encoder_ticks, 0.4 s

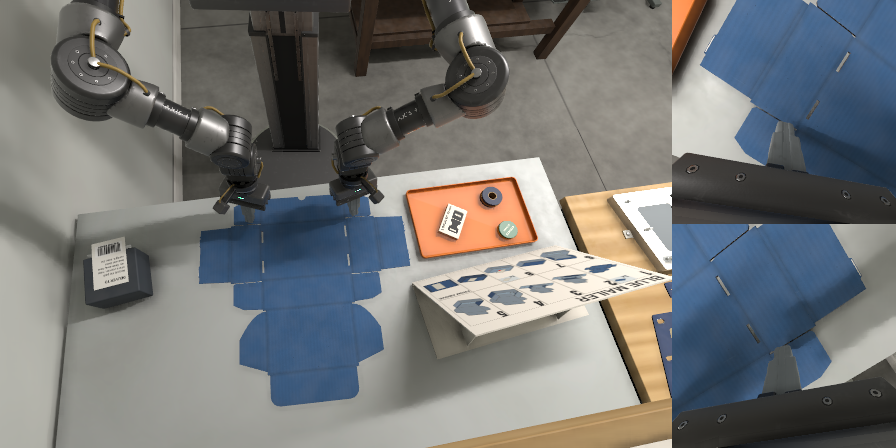R joints 84 3 -125 91 -57 -22 14, 512 -78 36, 26 -5 -96, -26 -96 -2, 0. L joints 79 23 -117 102 -64 -31 12, 494 196 36, 25 9 -96, 40 -92 2, 0. Torso joints 823. Base. Camera 862 101 910, -35 5 -94, 2 100 4
3004,2082,624,3087,1399,1798,2208,0,2948,2305,719,3211,1325,1690,2190,0,823,0,0,2048

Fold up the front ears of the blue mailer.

2984,2077,616,3061,1417,1792,2185,0,2928,2304,714,3190,1346,1678,2167,0,823,0,0,2048
